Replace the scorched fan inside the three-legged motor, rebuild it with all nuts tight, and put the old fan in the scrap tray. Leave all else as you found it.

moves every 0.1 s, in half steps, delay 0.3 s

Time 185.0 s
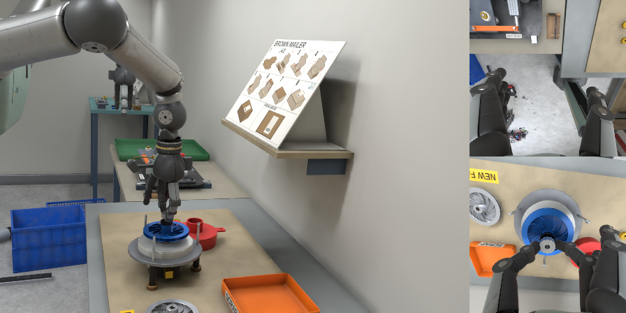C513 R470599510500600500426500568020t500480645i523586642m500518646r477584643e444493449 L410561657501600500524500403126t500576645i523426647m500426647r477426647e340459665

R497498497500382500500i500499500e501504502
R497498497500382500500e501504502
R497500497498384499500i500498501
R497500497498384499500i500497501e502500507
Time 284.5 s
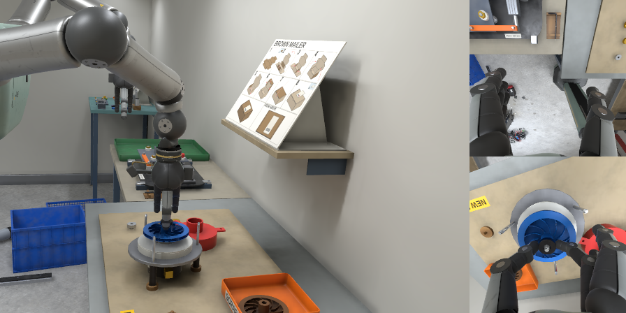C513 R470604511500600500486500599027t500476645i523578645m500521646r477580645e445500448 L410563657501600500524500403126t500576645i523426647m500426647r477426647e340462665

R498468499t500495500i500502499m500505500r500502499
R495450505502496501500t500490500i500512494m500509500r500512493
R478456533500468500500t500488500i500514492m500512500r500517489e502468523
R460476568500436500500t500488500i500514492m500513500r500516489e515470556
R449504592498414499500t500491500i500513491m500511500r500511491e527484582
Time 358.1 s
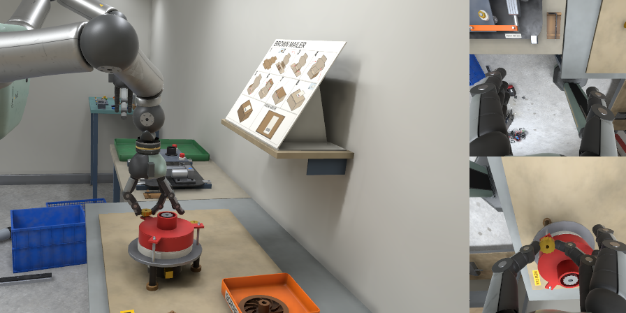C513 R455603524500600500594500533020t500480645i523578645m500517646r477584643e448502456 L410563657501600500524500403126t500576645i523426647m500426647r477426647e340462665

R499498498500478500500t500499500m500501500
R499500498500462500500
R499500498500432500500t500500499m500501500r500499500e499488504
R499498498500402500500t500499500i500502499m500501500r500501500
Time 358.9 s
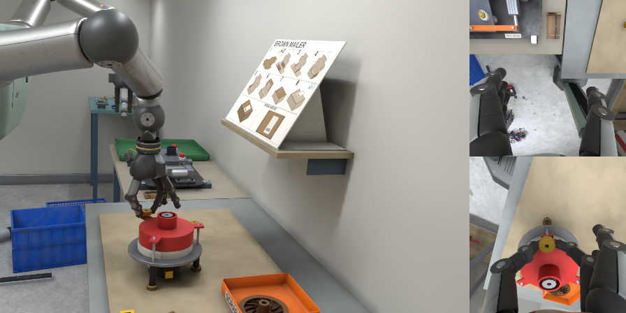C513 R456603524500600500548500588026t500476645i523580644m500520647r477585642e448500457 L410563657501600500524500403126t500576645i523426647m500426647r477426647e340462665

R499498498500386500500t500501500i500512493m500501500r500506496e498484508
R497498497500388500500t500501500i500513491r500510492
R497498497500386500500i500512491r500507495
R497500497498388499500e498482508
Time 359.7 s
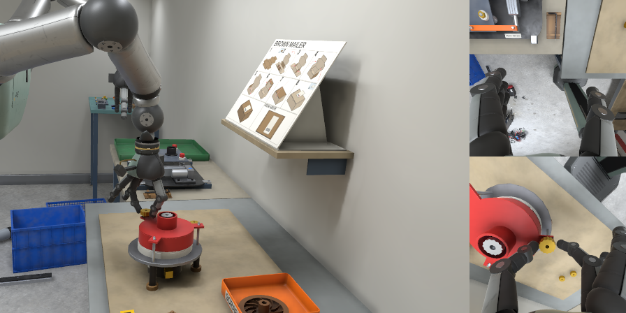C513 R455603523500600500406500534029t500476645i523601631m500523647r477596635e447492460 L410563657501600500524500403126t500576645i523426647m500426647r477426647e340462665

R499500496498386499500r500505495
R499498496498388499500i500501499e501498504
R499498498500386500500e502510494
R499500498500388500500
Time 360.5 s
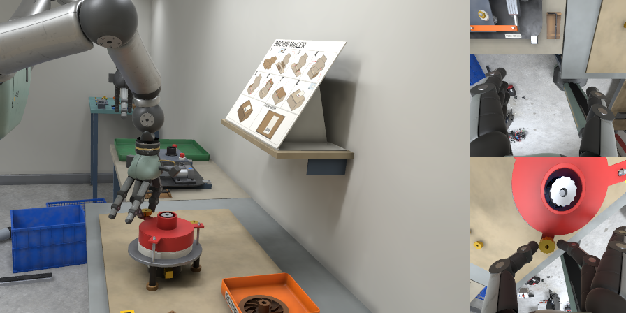C513 R455603523500600500478500402030t500475645i523601630m500523647r477602629e447491461 L410563657501600500524500403126t500576645i523426647m500426647r477426647e340462665

hold
hold
R498500499500504500500t500502500m500498500
R498500499500508500500t500505500m500495500
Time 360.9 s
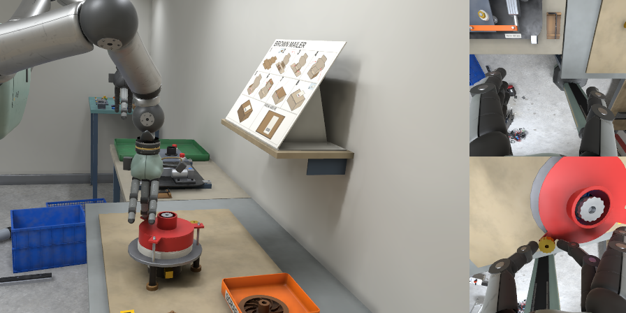C513 R455603523500600500508500400030t500475645i523601630m500523647r477602629e447492460 L410563657501600500524500403126t500576645i523426647m500426647r477426647e340462665

R498500499502516501500
R499498498502530501500t500505500m500495500
R497498497501564498500t500502499i500501499m500496498r500500501
R497500497501598498500t500508497i500499501m500487495r500498502
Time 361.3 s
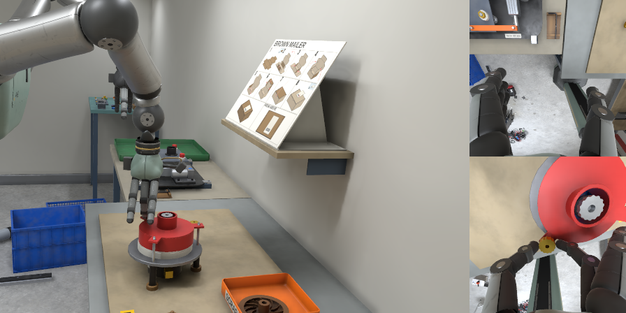C513 R455603523500600500501500400024t500478645i523601630m500520647r477602629e447493460 L410563657501600500524500403126t500576645i523426647m500426647r477426647e340462665

R496500499502612501500t500514495i500496504m500479491r500494505
R498498499502614501500t500516494i500493506m500477490r500494505e503514497
R498498499500614500500t500516494i500492506r500494505
R498498499500614500500r500494505
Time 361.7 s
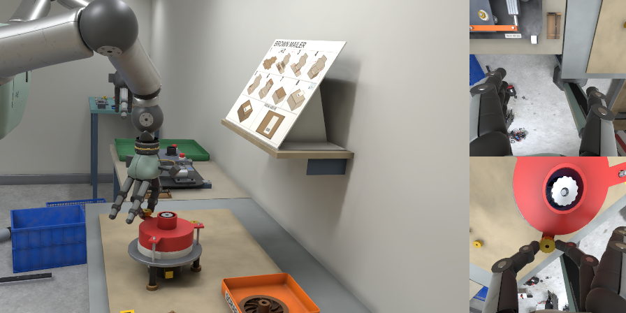C513 R455603523500600500433500426020t500479645i523599633m500517646r477599632e447497458 L410563657501600500524500403126t500576645i523426647m500426647r477426647e340462665

R498498499502616501500i500494504r500493505e502516494
R498498499502614499500i500494504r500493504
R498498499502614499500i500494504r500493504
R499498498502616501500i500495503r500493504e502514501
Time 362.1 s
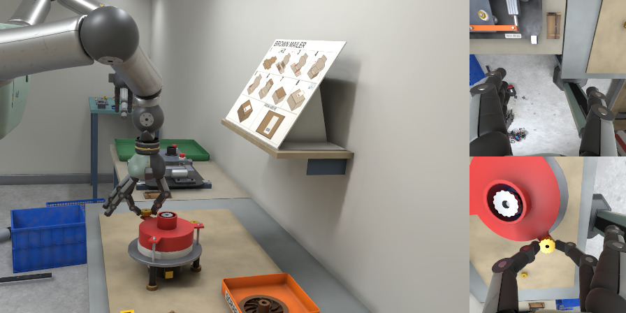C513 R455603524500600500400500491020t500480645i523591638m500517646r477593637e448500457 L410563657501600500524500403126t500576645i523426647m500426647r477426647e340462665

R498498499502614501500r500493504
R498498499500616500500r500493504
R499498498500614500500i500498501r500493503e501492504
R499498498502614501500e498484506
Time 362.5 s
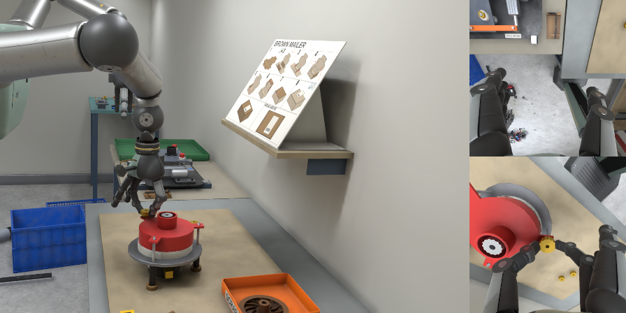C513 R455604524500600500429500570020t500480645i523585642m500517646r477584642e448503456 L410563657501600500524500403126t500576645i523426647m500426647r477426647e340462665

R499498498502614499500
R499498498502614501500i500498501
R499498498502614501500e500494506
R499500498500614500500
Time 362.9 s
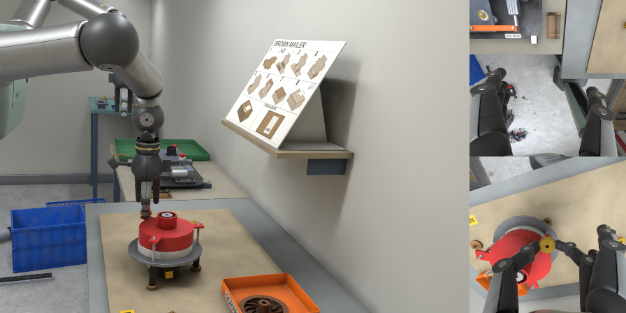C513 R455604524500600500507500600020t500480645i523583643m500517646r477577645e448503456 L410563657501600500524500403126t500576645i523426647m500426647r477426647e340462665

R499498498500614500500e501502502
R499498498502606501500
R499498498502566499500
R499498498501524498500
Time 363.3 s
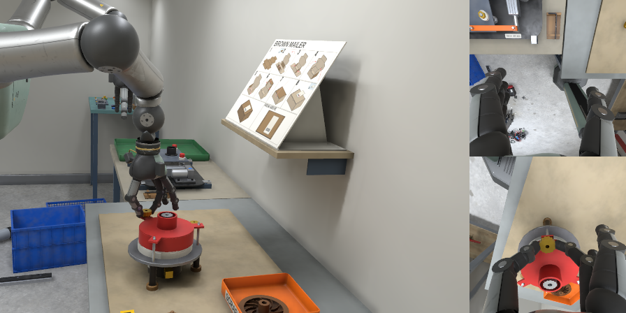C513 R455604524500600500580500560020t500480644i523582644m500517646r477577645e448503456 L410563657501600500524500403126t500576645i523426647m500426647r477426647e340462665

hold
hold
R498498499500496500500t500512496i500499500m500483494
R498498499500490500500t500504499m500494498
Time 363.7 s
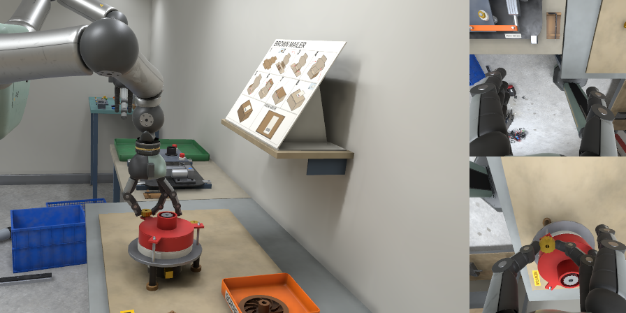C513 R455604523500600500594500533020t500480644i523582644m500517646r477577645e448504456 L410563657501600500524500403126t500576645i523426647m500426647r477426647e340462665

R499498498500480500500t500499500i500501500m500501500
R499498498500464500500i500501500
R498500499500432500500t500499500e500490508
R498500499500402500500m500500499
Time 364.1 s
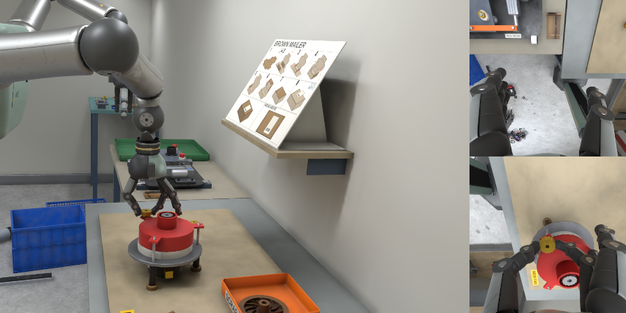C513 R455603523500600500591500541022t500479645i523582644m500519646r477577645e448504456 L410563657501600500524500403126t500576645i523426647m500426647r477426647e340462665

R498498499498388499500t500498500i500501499m500502500r500502499e500482508
R498498499498386499500
R497498497498388499500e499486510
R497500497499386502500t500499499m500501500
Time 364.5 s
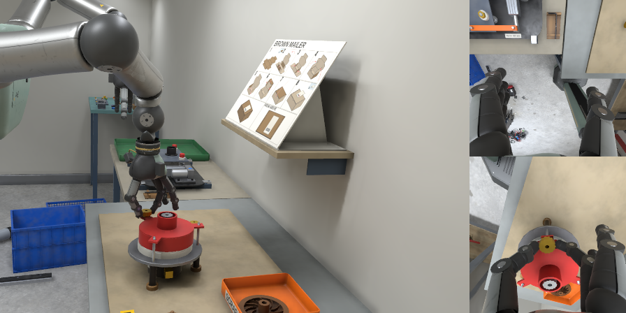C513 R456604524500600500547500588025t500477645i523582644m500520646r477578645e448501457 L410563657501600500524500403126t500576645i523426647m500426647r477426647e340462665

R496500499499386502500t500500499i500508495m500501500r500510495e498484506
R499498498498388499500t500499500i500513492m500501500r500513493
R499498498499388498500t500500501i500513491m500501500r500517490
R497500497500386500500i500511492m500501500r500514490e498482508
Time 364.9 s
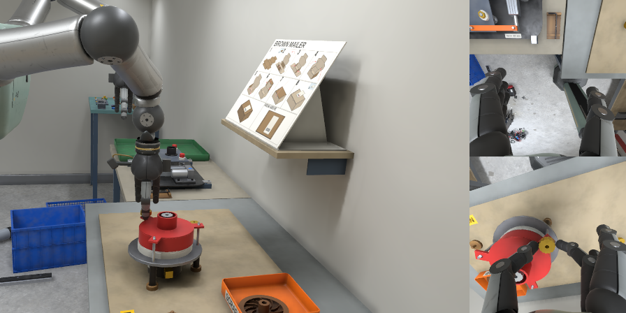C513 R455604524500600500455500589028t500476644i523587641m500522646r477584642e448498458 L410563657501600500524500403126t500576645i523426647m500426647r477426647e340462665

R499498498500388500500i500508494r500510492
R499498498498388499500r500506495
R497498497498386499500i500502498e497484512
R499498498498384499500i500502498
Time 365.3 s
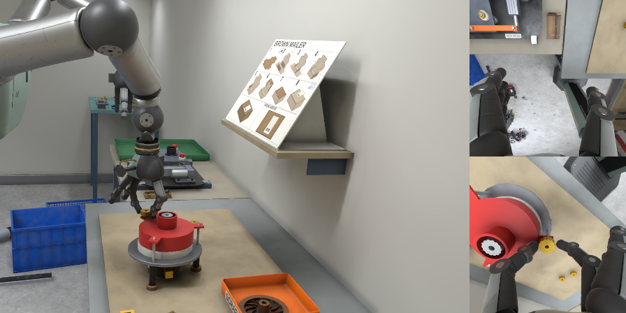C513 R455604524500600500406500535029t500475645i523600631m500522646r477599632e447494459 L410563657501600500524500403126t500576645i523426647m500426647r477426647e340462665

R499498498500384500500e500502500
R499498498500388500500i500503497
R499500496500388500500
R499500496498388499500e501502502
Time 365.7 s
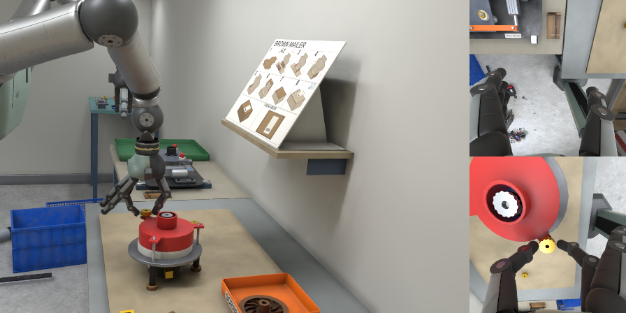C513 R455603524500600500413500451029t500475645i523600631m500523646r477602629e447492460 L410563657501600500524500403126t500576645i523426647m500426647r477426647e340462665

R499498498498388499500
R498498499498394499500
R500498500500434500500
R499500498500478500500
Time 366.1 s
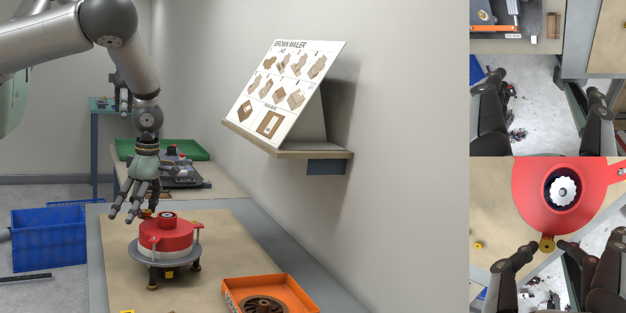C513 R455604523500600500479500402029t500476645i523600631m500523646r477602629e447492460 L410563657501600500524500403126t500576645i523426647m500426647r477426647e340462665

hold
hold
R499498498500504500500t500503499i500502498m500499500
R498498499500510500500t500506499m500496500
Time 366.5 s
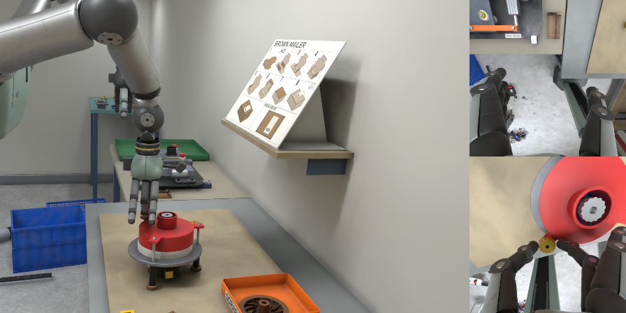C513 R455604523500600500508500400029t500476645i523600631m500523646r477602629e447491461 L410563657501600500524500403126t500576645i523426647m500426647r477426647e340462665

R496498499502518501500
R497498497502530501500t500501500i500503497m500496500
R497498495500562500500t500499500m500495500
R499498498500596500500t500506498i500502498m500493497r500499501
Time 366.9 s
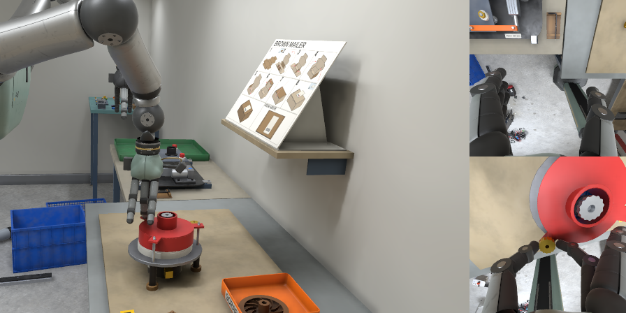C513 R455603523500600500501500400024t500479645i523599632m500520646r477602629e447491461 L410563657501600500524500403126t500576645i523426647m500426647r477426647e340462665

R499498498501612498500t500513496i500499500m500485494r500494505
R499500498502612499500t500518493i500496503m500478490
R498500499502614501500i500495504r500494505e504516495
R498498499502614501500t500517494i500496503r500494505
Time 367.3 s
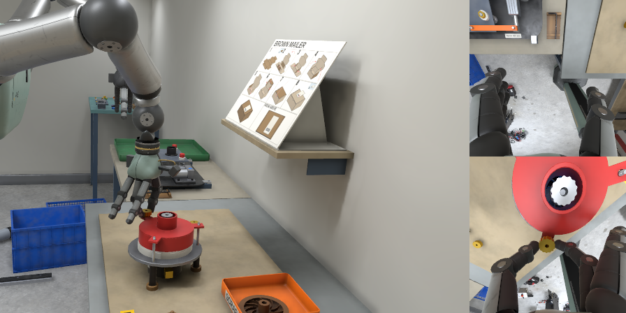C513 R455603523500600500441500419021t500479645i523598634m500517646r477601631e447495459 L410563657501600500524500403126t500576645i523426647m500426647r477426647e340462665

R498498499500614500500i500498502r500493505
R498498499500612500500t500516494i500498501m500478491r500493505e503512497
R498498499502614501500r500494504
R498498499502614499500i500498501r500494503
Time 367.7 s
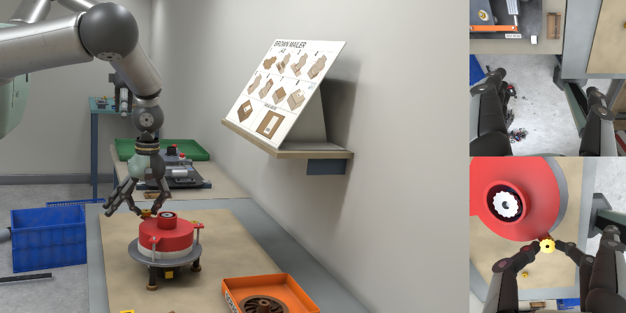C513 R455603523500600500400500492020t500480645i523591639m500517646r477593637e448499457 L410563657501600500524500403126t500576645i523426647m500426647r477426647e340462665

R498498499501614498500i500495503e503512497
R498498499500614500500i500495503r500496502
R498500499502614501500i500496502r500494503
R499498498502614501500e500500500
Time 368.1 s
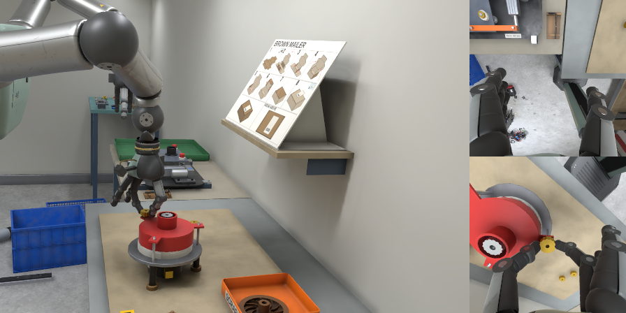C513 R455603524501600500429500570020t500480645i523588640m500518646r477585642e448502456 L410563657501600500524500403126t500576645i523426647m500426647r477426647e340462665

R499498498502614501500i500497501e499486504
R499500498500616500500i500497502r500497501
R499500498500614500500i500496502e502510501
R501498498502614499500
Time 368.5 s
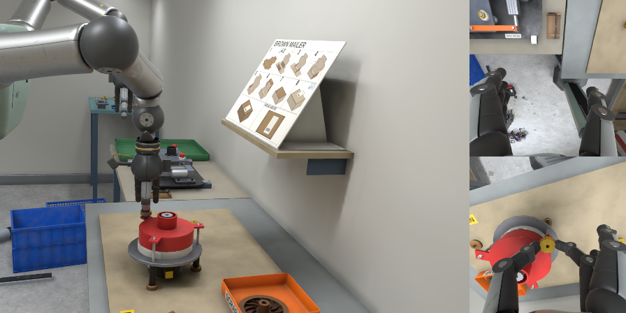C513 R455603524500600500507500600020t500480645i523583643m500518646r477580644e448502456 L410563657501600500524500403126t500576645i523426647m500426647r477426647e340462665

R501498498502616499500
R499500498502608501500e500496506
R501500498500566500500
Re500486506
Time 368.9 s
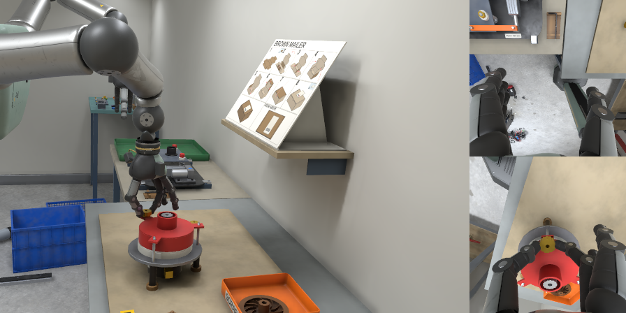C513 R455604524500600500581500559020t500480645i523579645m500518646r477578645e448505455 L410563657501600500524500403126t500576645i523426647m500426647r477426647e340462665

R499498498
hold
Rt500512496i500499500m500483494
R499498498500496500500t500504499m500494498
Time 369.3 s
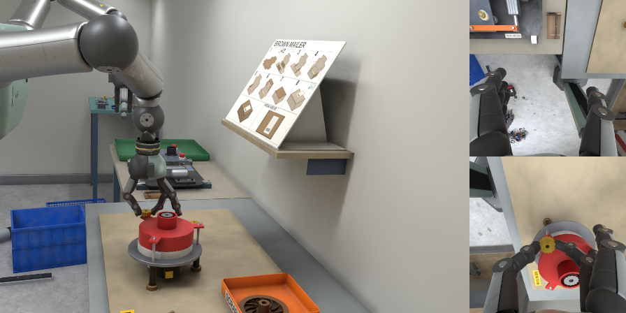C513 R455604524500600500594500533020t500480645i523579645m500518646r477578645e448502456 L410563657501600500524500403126t500576645i523426647m500426647r477426647e340462665

R499498498500490500500t500499500i500501500m500501500
R499500498500480500500i500501500
R499500498500464500500t500499500
R499500498500430500500m500501500
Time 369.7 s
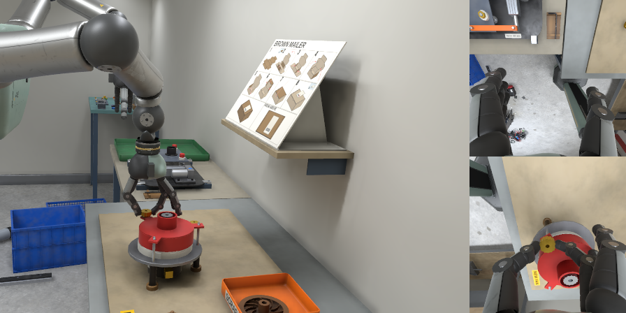C513 R455603524500600500593500537022t500479645i523578645m500519646r477578645e448502456 L410563657501600500524500403126t500576645i523426647m500426647r477426647e340462665

R498500499500400500500t500498500m500502500e500486508
R496498499500388500500t500498499
R496498499498384499500
R496498499498386499500i500505497r500506497e499484510
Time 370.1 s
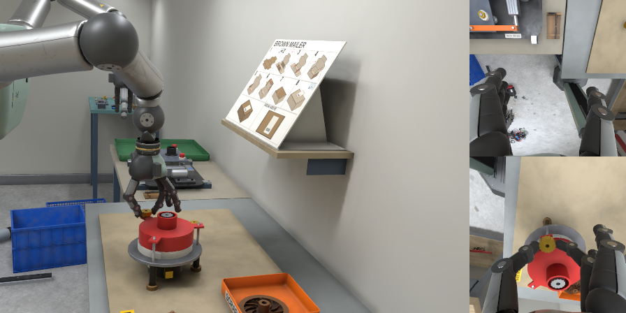C513 R456604523500600500565500576025t500477645i523579645m500520646r477578645e448501457 L410563657501600500524500403126t500576645i523426647m500426647r477426647e340462665

R498498499498382499500i500513493m500501500r500513493
R499498498500386500500t500500501i500517489r500514492e497482510
R497500497500384500500i500515489m500501500r500513491
R499498498500386500500i500509493r500511492
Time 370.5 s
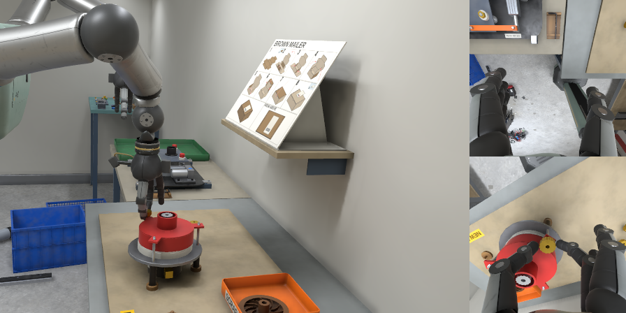C513 R455603524500600500483500599028t500476644i523585642m500522646r477583642e448497458 L410563657501600500524500403126t500576645i523426647m500426647r477426647e340462665

R499500498498384499500i500509493r500508494e499482512
R499498498498386499500i500506495
R497498497498386499500i500504496r500504497
R497500497500386500500i500503497e500504500
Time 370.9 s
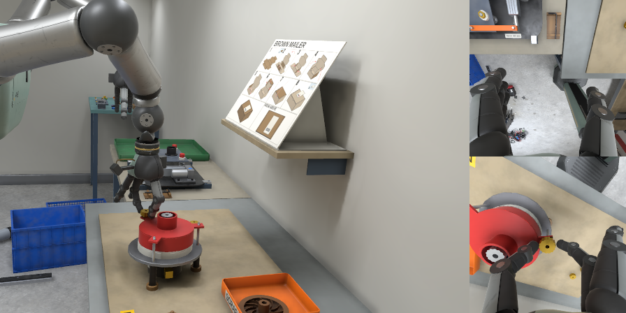C513 R455604523500600500413500550029t500476645i523598633m500523646r477598633e447493460 L410563657501600500524500403126t500576645i523426647m500426647r477426647e340462665

R499498498500386500500i500503497r500503498
R499498496498384499500i500503498
R499498498498386499500e501500502
R499498498500386500500i500503497
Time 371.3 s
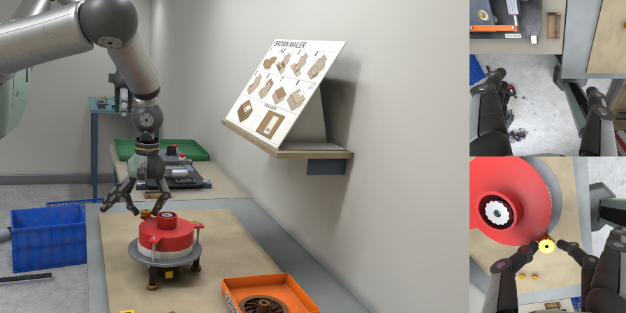C513 R455604523500600500406500467029t500476645i523599632m500523646r477602629e447492460 L410563657501600500524500403126t500576645i523426647m500426647r477426647e340462665

R501500498500394500500
R499498498500432500500i500501499
R499498498500476500500
R499500498
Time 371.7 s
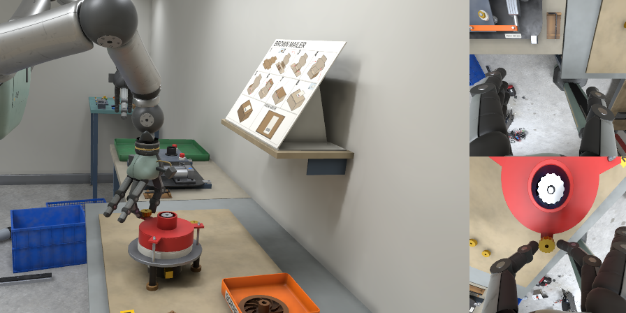C513 R455604523500600500462500407029t500476645i523602629m500523646r477603629e447491460 L410563657501600500524500403126t500576645i523426647m500426647r477426647e340462665

hold
hold
hold
R496498499500504500500t500504500m500497500
R496498499500510500500t500506500m500495500
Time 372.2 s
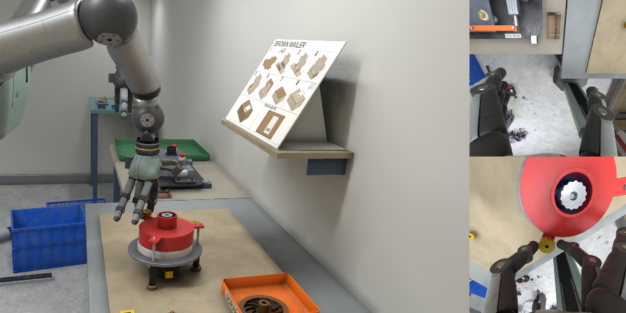C513 R455604523500600500472500404029t500476645i523602629m500523646r477603629e446491461 L410563657501600500524500403126t500576645i523426647m500426647r477426647e340462665

R498498499500518500500
R499498498500530500500t500500499m500495500
R497498497501564498500t500504498m500495498
R497500497501598498500t500511496i500496504m500486495r500497503
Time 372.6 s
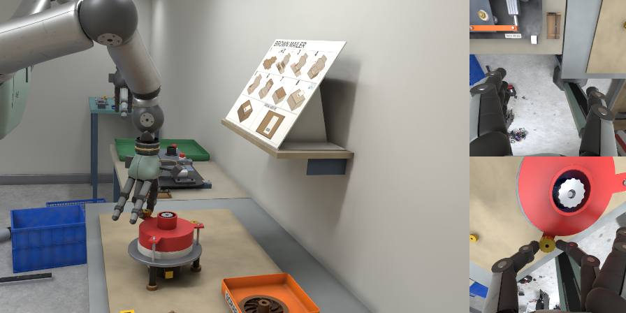C513 R455603523500600500465500406023t500478646i523602629m500520647r477603629e447491461 L410563657501600500524500403126t500576645i523426647m500426647r477426647e340462665

R499500498502612501500t500517494i500494505m500479491r500494505
R499498498502616501500t500518493i500494505m500478490r500492506e504520495
R499498498502616501500i500494505m500478490r500494505
R499498498502618501500i500494505r500494505e502516499
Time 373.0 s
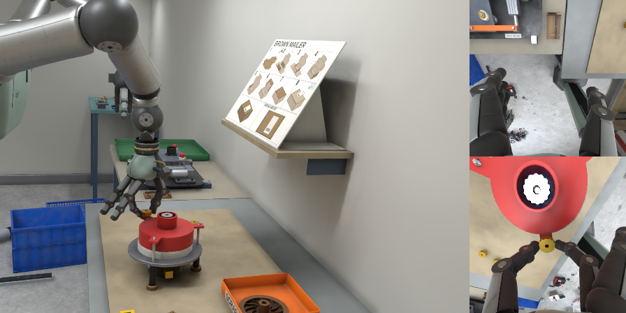C513 R455604523500600500411500455020t500479645i523598633m500517646r477599633e447495459 L410563657501600500524500403126t500576645i523426647m500426647r477426647e340462665

R499498498500618500500i500493505r500493505
R496498499500616500500r500494504
R498498499502618499500e502514494
R499498498502616499500t500517494i500496503r500496502
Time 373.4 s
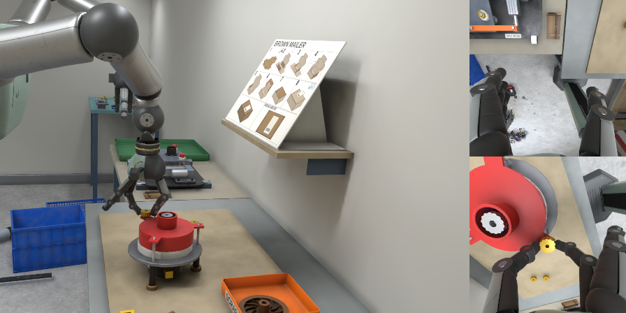C513 R455604524500600500408500540020t500480645i523591639m500517646r477591639e448498458 L410563657501600500524500403126t500576645i523426647m500426647r477426647e340462665

R499498498500616500500i500495503r500495503
R499498498500616500500i500497502r500495503e503512497
R498498499502616501500
R498498499502616501500e501500504
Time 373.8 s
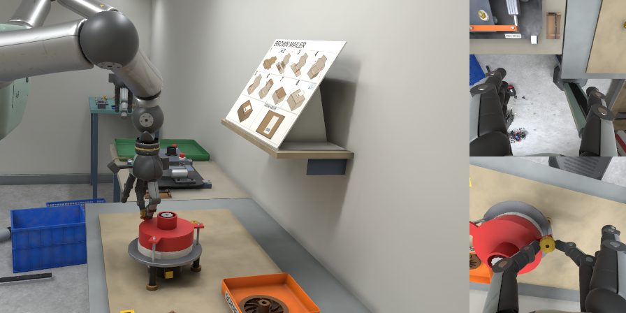C513 R455604524500600500472500596020t500480645i523586642m500518646r477585642e448502456 L410563657501600500524500403126t500576645i523426647m500426647r477426647e340462665

R499498498502616499500e499490504
R499498498501614498500
R498498499502616501500e501512496
R499498498502608501500
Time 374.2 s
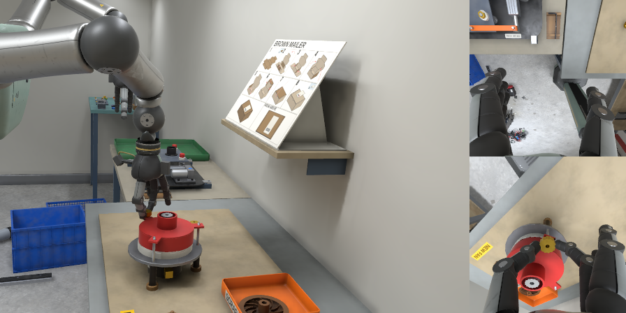C513 R455604523500600500547500588020t500480645i523586642m500518646r477583643e448502456 L410563657501600500524500403126t500576645i523426647m500426647r477426647e340462665

R499498498500566500500
R498498499500526500500
hold
hold
